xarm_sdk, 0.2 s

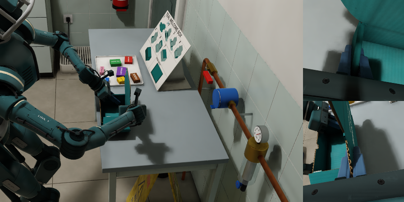R 532 -33 907, 1 85 -53, 100 -1 -1, 2. L 498 158 805, 69 -1 -72, -2 -100 0, 10. Base. Camera 331 -1325 1948, 18 78 -60, 98 -17 7
right.set_servo_cartesian([531.8, -32.5, 907.4, -179.4, -58.0, 88.8])
right.set_gripper_position(18)
left.set_servo_cartesian([497.6, 157.9, 805.3, 179.9, -43.7, -0.9])
left.set_gripper_position(78)
base.move(0.0, 0.0, 0.0)

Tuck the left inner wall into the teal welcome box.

right.set_servo_cartesian([531.8, -32.8, 901.4, -177.4, -57.8, 87.5])
right.set_gripper_position(4)
left.set_servo_cartesian([497.5, 156.9, 781.2, 179.8, -44.6, -0.9])
left.set_gripper_position(68)
base.move(0.0, -0.1, 0.0)
